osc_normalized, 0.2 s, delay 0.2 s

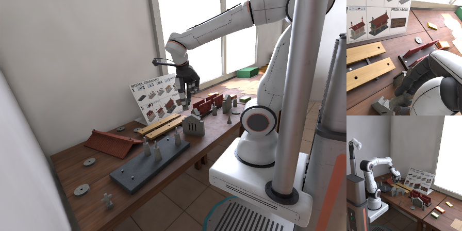R 417 -8 985, -6 14 -99, 39 -91 -15, 17, tips 21 45 176, 34 83 179, 8 84 178, -15 61 80, -31 59 73. Base. Camera -102 631 1255, 64 -67 -38, -75 -65 -13

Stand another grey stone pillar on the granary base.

[0.050, 0.261, -0.082, 0.007, -0.005, 0.163, 0.97, 0.000, 0.000, 0.000, 0.000, 0.000, 0.000, 0.000, 0.000, 0.000, 0.000, 0.000, 0.000, 0.000, 0.000, 0.000, 0.000, 0.000, 0.000]
